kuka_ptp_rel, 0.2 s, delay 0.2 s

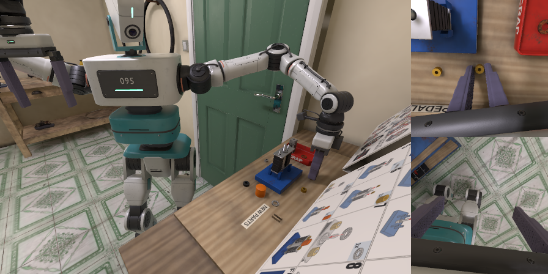R joints 132 44 -87 114 -48 105 -103, 304 -165 1158, 0 0 -100, 0 -100 0, 128. L joints 47 110 -70 91 104 -70 35, 251 648 876, 0 0 -100, -80 59 0, 20. Torso joints 342. Camera 784 307 1309, -88 -6 -48, -5 100 -2

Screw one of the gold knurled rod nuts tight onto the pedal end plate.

L: PTP_REL {A1 -0.02, A2 -0.03, A3 -0.06, A4 -0.02, A5 0.01, A6 0.07, A7 -0.01}
L: GRIP(0.4)
